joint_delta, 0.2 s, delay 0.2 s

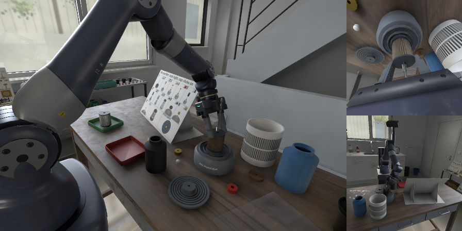R joints -5 50 70 -30 70 -66, 584 -55 136, -5 -47 -88, 99 -10 0, 56. Torso joints 570. Base. Camera 104 -372 438, 59 70 -40, 77 -64 3

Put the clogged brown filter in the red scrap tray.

R500452473511565461494 B500500500
